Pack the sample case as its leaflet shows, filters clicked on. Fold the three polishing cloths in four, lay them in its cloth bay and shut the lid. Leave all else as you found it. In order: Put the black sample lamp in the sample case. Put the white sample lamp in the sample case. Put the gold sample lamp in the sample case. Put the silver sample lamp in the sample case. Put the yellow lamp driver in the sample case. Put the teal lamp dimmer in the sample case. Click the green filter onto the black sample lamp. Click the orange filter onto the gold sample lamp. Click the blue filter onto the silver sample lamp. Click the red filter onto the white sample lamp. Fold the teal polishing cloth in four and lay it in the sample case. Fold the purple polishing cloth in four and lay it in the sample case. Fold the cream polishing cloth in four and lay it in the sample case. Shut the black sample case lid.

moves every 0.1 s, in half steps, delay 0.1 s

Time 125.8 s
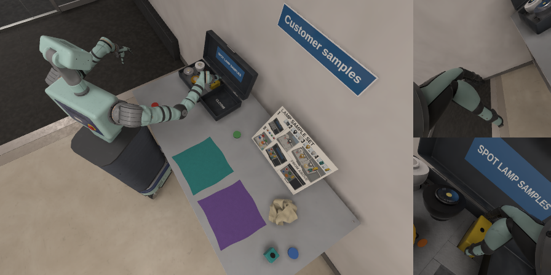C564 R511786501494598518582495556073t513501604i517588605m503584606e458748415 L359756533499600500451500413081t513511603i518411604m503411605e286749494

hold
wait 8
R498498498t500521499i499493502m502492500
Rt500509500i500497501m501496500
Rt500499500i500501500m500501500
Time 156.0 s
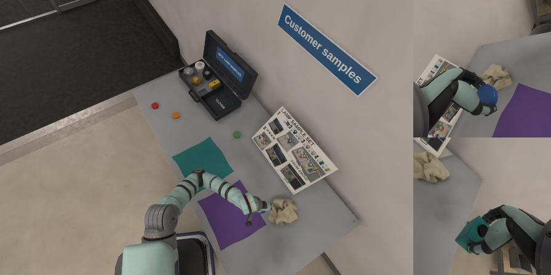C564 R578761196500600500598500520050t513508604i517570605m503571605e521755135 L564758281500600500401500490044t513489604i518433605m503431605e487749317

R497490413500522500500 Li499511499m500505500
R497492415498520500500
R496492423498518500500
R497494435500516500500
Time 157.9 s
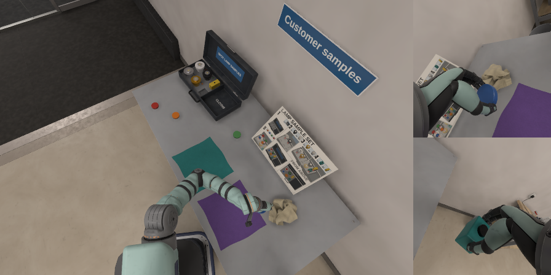C564 R578760170500600500600500498050t513508604i517570605m503571605e514757125 L563758282500600501401500489045t513489604i517432605m503431606e486749318

B493524515
B490532520
B488539525
B486545530
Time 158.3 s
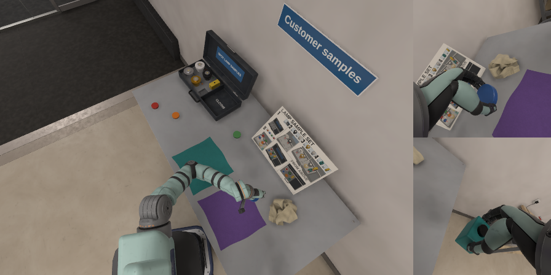C564 R574759191500600500600500504050t513508604i518570605m503571605e513757142 L552758302500600500401500483045t513489604i517432605m503431606e473749333

B484551533
B483556536
B481560539
B480563541
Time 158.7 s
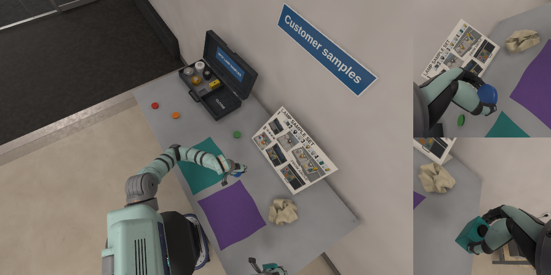C564 R565760228500600500599500515050t513508604i518570605m503571605e509757171 L531758335500600500404500473045t513489604i517432605m503431606e449749358

B479565542
B479566543
B479566543
B480564542
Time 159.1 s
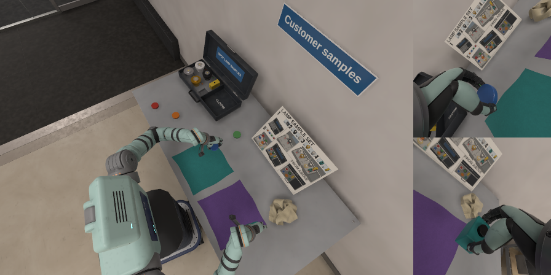C564 R548759270501600500596499528050t513508604i518570605m503571605e500757207 L500758373500600500408500460045t513489604i517432605m503431606e416749384

B480562541
B481560539
B483555535
B485550532
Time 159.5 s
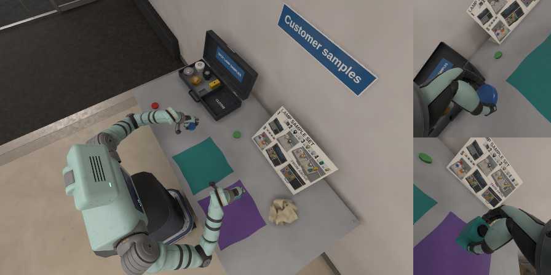C564 R527759307501600500592499539050t513508604i518570605m503571605e488757238 L468758403500600500413500450045t513489604i517432605m503431606e384749403

B486544529
B488537524
B491530519
B494523515
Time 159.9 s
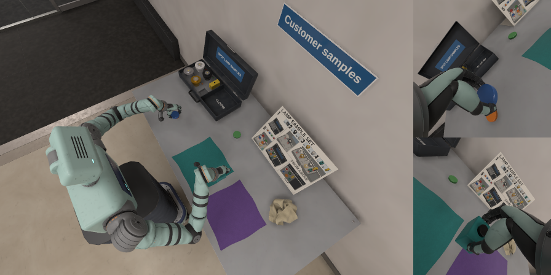C564 R512759328501600500589499546050t513508604i518570605m503571605e479757256 L446758419500600500418500443045t513489604i517432605m503431606e362749414

B496514510
B498506504
B502504503
B507510507
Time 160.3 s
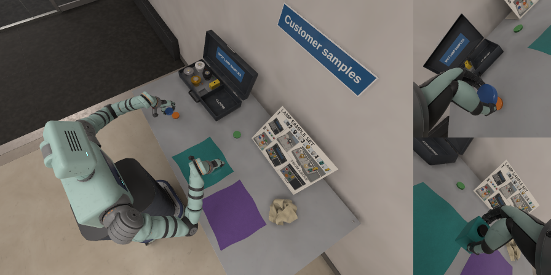C564 R509759334501600500588499548050t513508604i518570605m503571605e476757262 L441758423500600500419500442045t513489604i517432605m503431606e357749417

B511519513
B516527519
R491494513498500500500 L491502513498498498500 B520535524
B523542529
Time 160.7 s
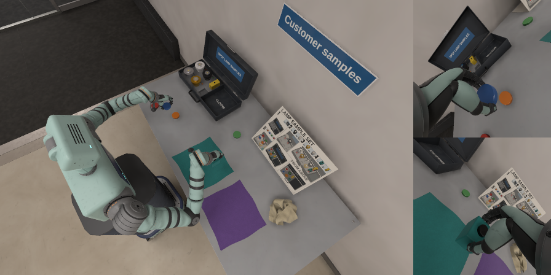C564 R506759354500600500585500553050t513508604i518570605m503571605e477757281 L433758439500600500423500437045t513489604i517432605m503431606e349749428

B526548533
L498496498 B529552537
B531555539
B532558541
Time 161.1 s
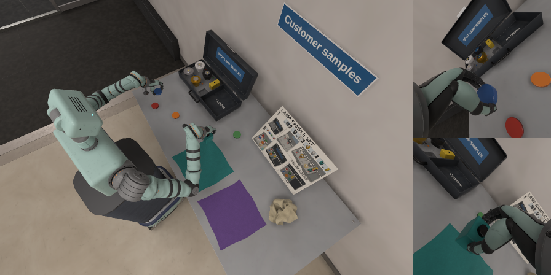C564 R496759392500600500579500562050t513508604i518570605m503571605e475757316 L414758469500600500430500428045t513489604i517432605m503431606e332749449

B532560541
B532559541
B532558541
Rt503528495 B531556539
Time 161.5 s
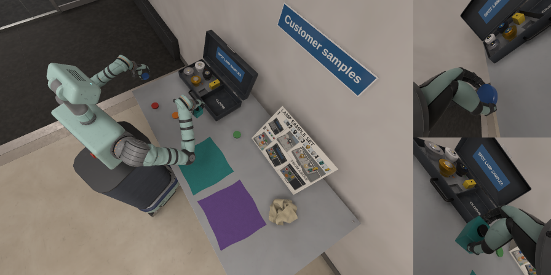C564 R479759436500600500570500571050t513508604i518570605m503571605e468757357 L388758502500600500440500420045t513489604i517432605m503431606e309749471

B529552536
B526546533
B522540529
B519534524
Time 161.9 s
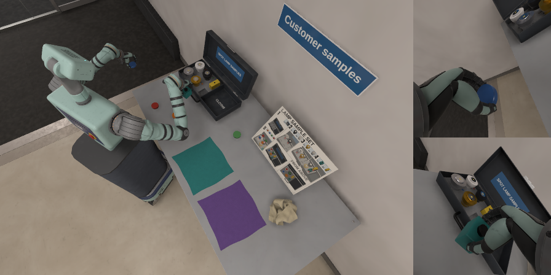C564 R461759469500600500563500578050t514508604i518570605m503570605e459757390 L364759526500600500448500414045t513489604i517432605m503431606e289749486

B515527519
Lt500483497m501507499 B510519513
B506510507
hold
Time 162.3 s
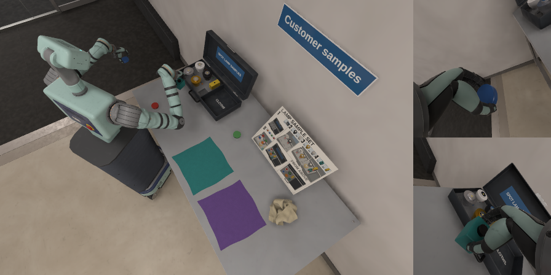C564 R452759483500600500559500581050t514508604i518570605m503570605e454757403 L353759535501600500452500412044t512489604i517433605m503431606e280749492

hold
hold
hold
hold
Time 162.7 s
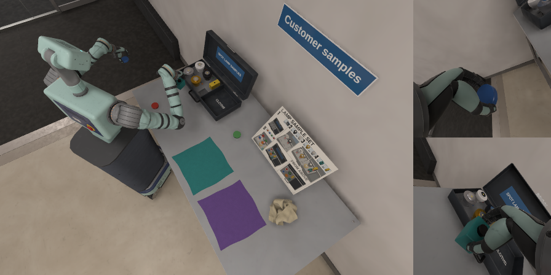C564 R453759482500600500559500581050t514508604i518570605m503570605e454757403 L354758534500600500452500412044t512489604i517433605m503431606e280749492

R510496503500504500500
R526496501500506500500
R544500501500510500500
R558502502500516500500
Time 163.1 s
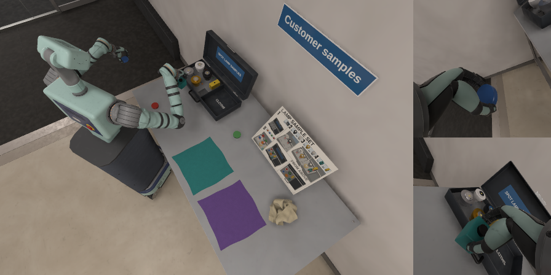C564 R459760483500600500563500578050t514508604i518570605m503570605e455756403 L353758535500600500452500412044t512489604i517433605m503431606e280749492

R568504505500520498500
R568508507500520498500
R568512507502520500500
R568516507502522500500
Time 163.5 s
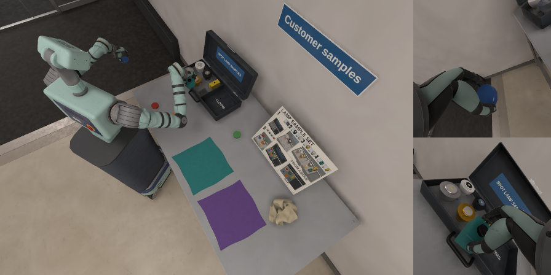C564 R474762485500600500574500568050t514508604i518570605m503570605e459753403 L353758534500600500452500412044t512489604i517433605m503431606e280749492

R566522507500524498500t501528495m500490499
R564526507500522498500
R556536506
R544546505
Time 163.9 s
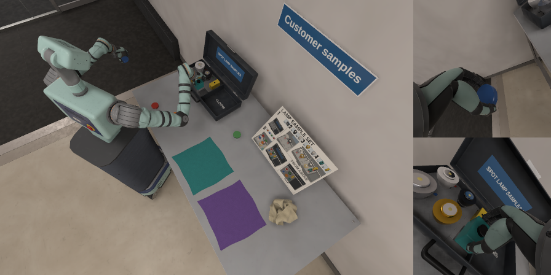C564 R488769487500600500583501556050t513508604i518570605m503571606e460751403 L353758534500600500452500412044t512489604i517433605m503431606e280749492

R526550503
R508546499
R498534498
R496522498 Lt502483497m500506499
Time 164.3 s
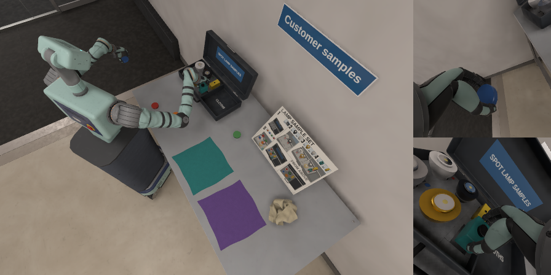C564 R491779487500600500583500556050t513508604i518570605m503571606e460752402 L353758534500600500452500412044t512489604i517433605m503431606e280749492

hold
hold
hold
R500498498
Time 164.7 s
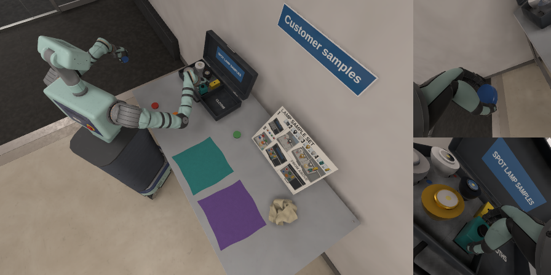C564 R491781487500600500582500557050t513508604i518570605m503571606e460752401 L353758534500600500452500412044t513489604i517433605m503431606e280749492

R502498498
R502500498
R502504498
R502508496
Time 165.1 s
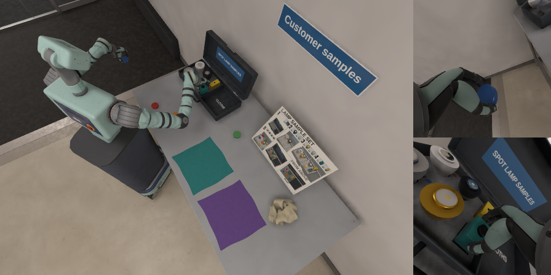C564 R492782487500600500582500557050t513508604i518570605m503571606e460752401 L353758534500600500452500412044t513489604i517433605m503431606e280749492

R500508498
R498508498
R498506498
R498506498
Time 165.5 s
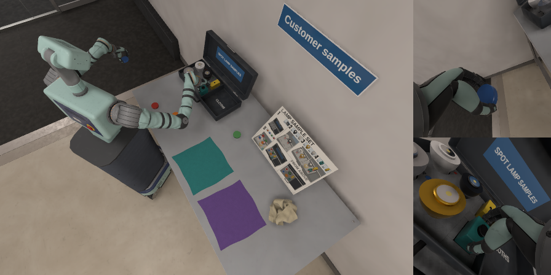C564 R492785487500600500582500557050t513508604i518570605m503571606e460753401 L353758534500600500452500412044t513489604i517433605m503431606e280749492

R498508498
R500508498
R500506498
R498506498t500528495m501490498
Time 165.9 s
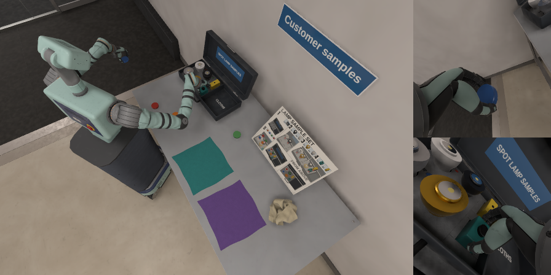C564 R492787487500600500582500557050t513508604i518570605m503571606e459753400 L353758534500600500452500412044t513489604i517433605m503431606e280749492

R498506498
R498504498
R498502498
hold
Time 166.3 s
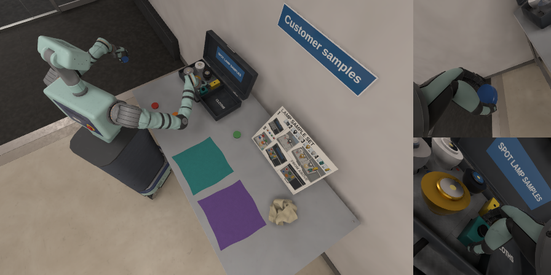C564 R492788487500600500583500556050t512508604i518570605m504571605e459754400 L353758534500600500452500412044t513489604i517433605m503431606e280749492

hold
R500496498
hold
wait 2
R498498498t502526496i499484498m500491498
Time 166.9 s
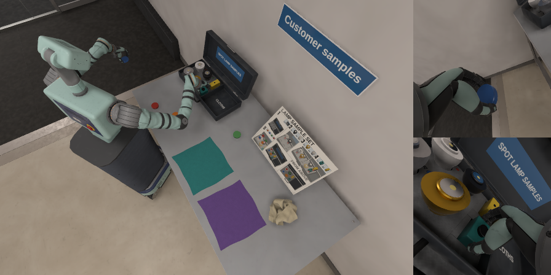C564 R492788487500600500583500556051t512507604i518570605m504571605e459754400 L353758534500600500452500412044t513489604i517433605m503431606e280749492

Rt501512499i500493499m500496499
Rt500499500i500501500m500501500
Rt500499500
Rt500498500i500501500m500502500
Rt500498500i500502500m500502500
Rt500497500i500504500m500504500
Rt500492500i500509500m500508500
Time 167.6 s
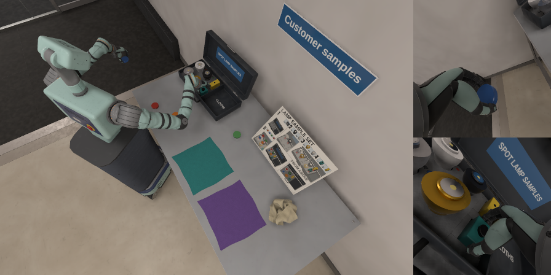C564 R492788487500600500582500557058t512504604i518574605m504574605e459754400 L353758534500600500452500412044t513489604i517433605m503431606e280749492

Rt500494500i500506500m500506500
hold
Rt501500500
Rt500501500
Rt500501500
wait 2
R500484498
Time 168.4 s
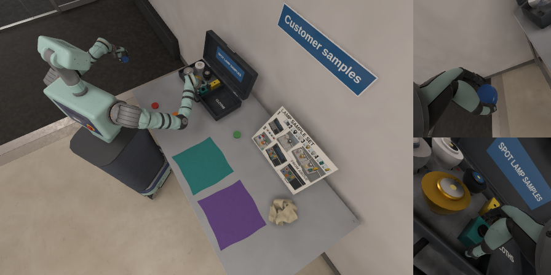C564 R492788487500600500582500557068t513499604i518579605m504580605e459754400 L353758534500600500452500412044t513489604i517433605m503431606e280749492

R500468498
R503446490
R506432481
R514434459
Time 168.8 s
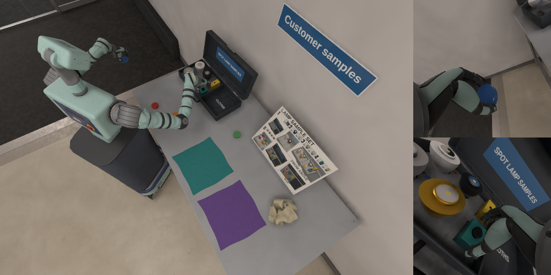C564 R492780486500600500582500557068t513499604i518579605m504580605e461752400 L353758534500600500452500412044t513489604i517433605m503431606e280749492

R523444438
R532464425
R538480422
R540490422
